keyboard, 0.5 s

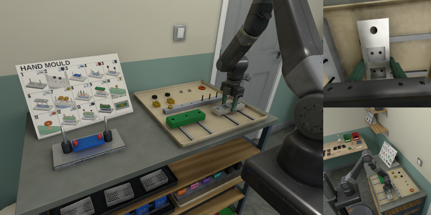R 357 469 886, 0 100 0, 46 0 -89, 56. Base. Camera 499, 1 48 88, 100 -3 0

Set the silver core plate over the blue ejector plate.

> a7 r37 s3 x10
